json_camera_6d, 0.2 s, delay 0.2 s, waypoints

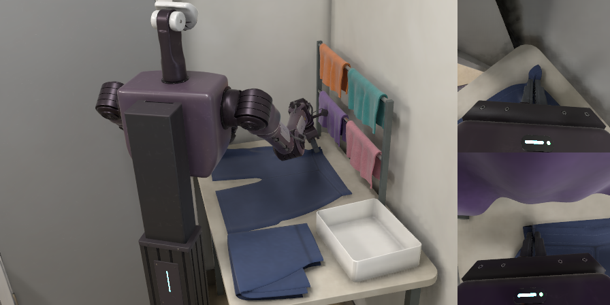R 361 -15 2208, 40 78 49, 17 46 -87, 5. L -50 -21 2260, -35 63 69, 58 -43 69, 3. Base. Camera 1081, -7 -88 -47
{"right": {"position": [0.361, -0.015, 2.208], "rotation": [0.902, -0.429, -0.048, 0.174, 0.464, -0.869], "gripper": 0.005}, "left": {"position": [-0.050, -0.021, 2.260], "rotation": [-0.737, -0.642, 0.211, 0.576, -0.434, 0.692], "gripper": 0.003}, "base": [0.000, 0.000, 0.000]}

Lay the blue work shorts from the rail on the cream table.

{"right": {"position": [0.362, -0.035, 2.173], "rotation": [0.902, -0.429, -0.047, 0.174, 0.461, -0.870], "gripper": 0.004}, "left": {"position": [-0.049, -0.057, 2.197], "rotation": [-0.769, -0.590, 0.247, 0.579, -0.478, 0.661], "gripper": 0.004}, "base": [0.000, 0.000, 0.000]}
